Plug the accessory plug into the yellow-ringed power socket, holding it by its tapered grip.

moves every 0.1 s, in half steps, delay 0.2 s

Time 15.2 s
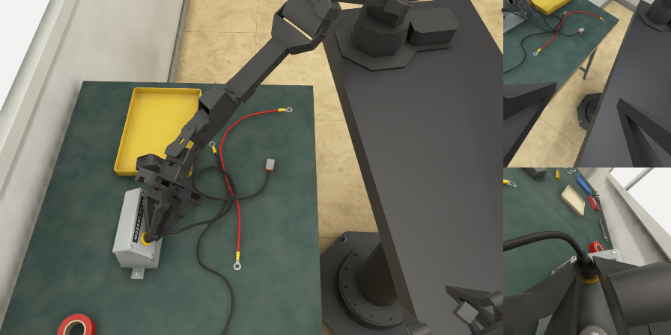C561 R457677308469533411455412484015 L556632276480570569594493534066

hold
hold
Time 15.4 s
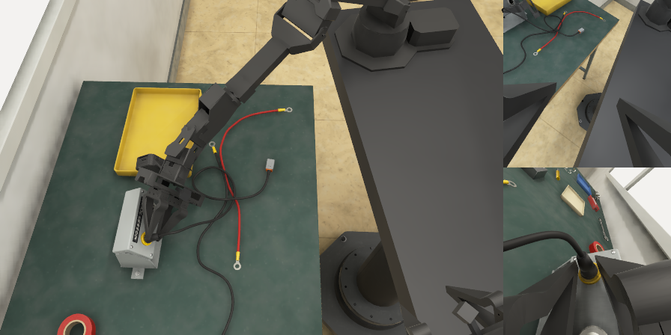C561 R457677308469533411454412484046 L556632276480570569594493534066

R500452492
R503444500
R508432512
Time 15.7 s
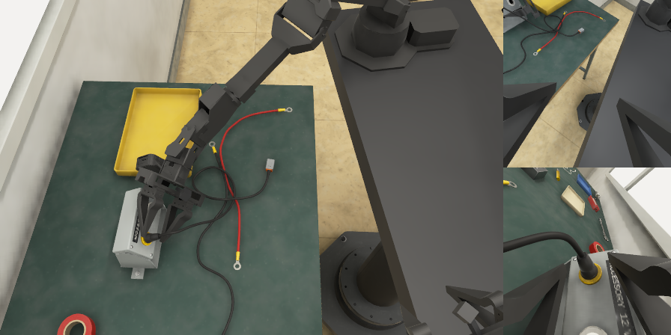C561 R457676308469533411454412484046 L556632276480570569594493534066

R515418532
R520398546491500508500
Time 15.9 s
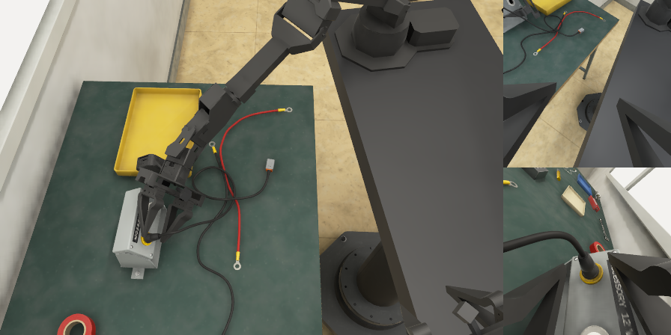C561 R458678309470534411454413483046 L556632276480570569594493534066

R524390562
R526390571
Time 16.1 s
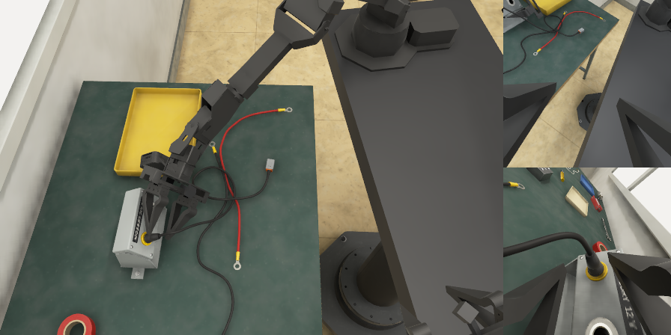C561 R461675311470534411455413482046 L556632276480570569594493534066

R529390571
R532394565
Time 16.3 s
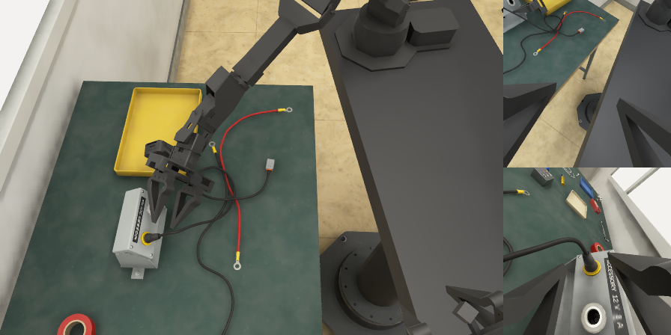C561 R464671317470533410455412483046 L556632276480570569594493534066

R527406551
R519420536
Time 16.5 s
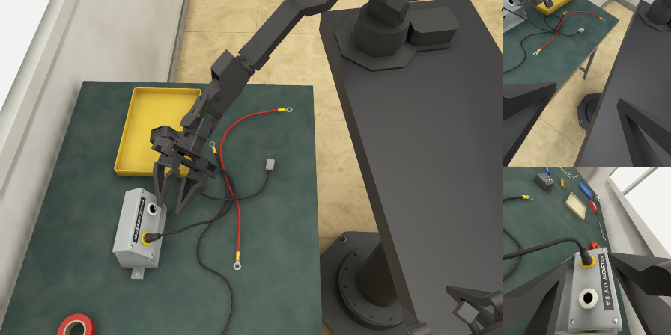C561 R466667321470533410455412483046 L556632276480570569594493534066

R509434522
hold
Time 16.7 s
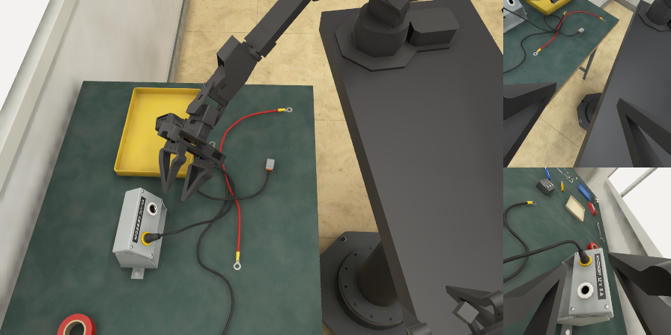C561 R469663325470532410455412484046 L556632276480570569594493534066

hold
hold
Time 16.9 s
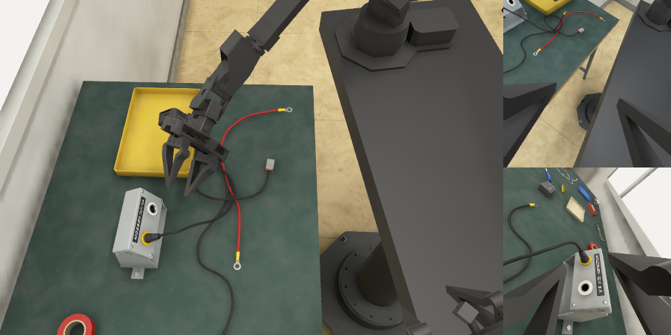C561 R470662326470533410454413484046 L556632276480570569594493534066

hold
hold
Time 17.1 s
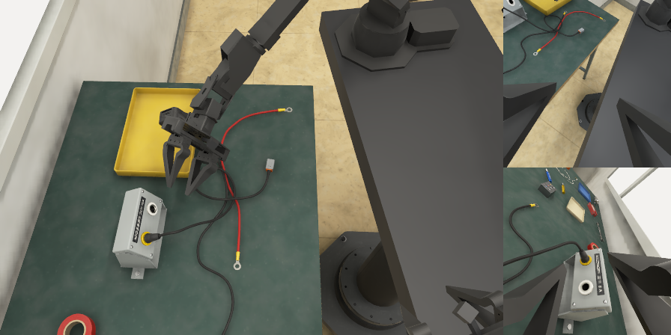C561 R470662326470533410454413483046 L556632276480570569594493534066

hold
hold
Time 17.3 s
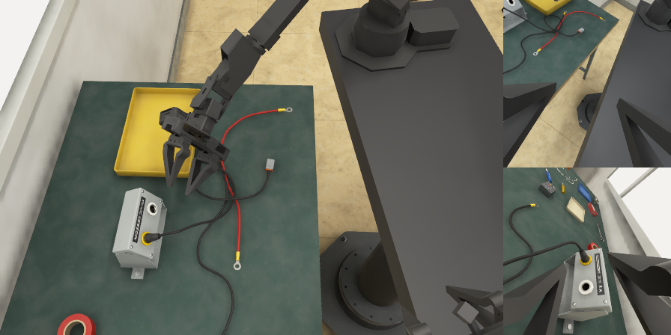C561 R470662326470533410454413483046 L556632276480570569594493534066

hold
hold
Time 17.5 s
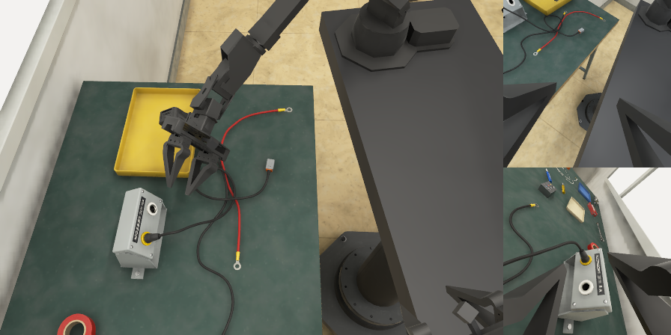C561 R470662326470533410454413483046 L556632276480570569594493534066

hold
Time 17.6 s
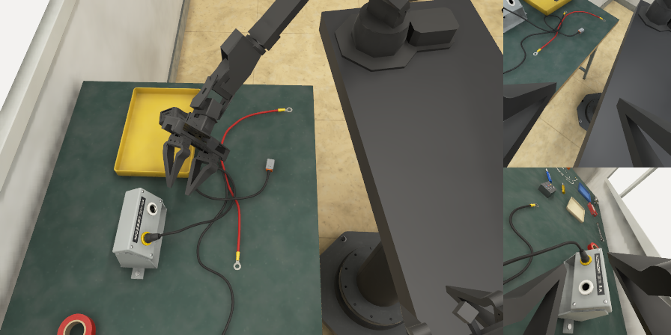C561 R470662326470533410454413483046 L556632276480570569594493534066

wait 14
R494448503
done
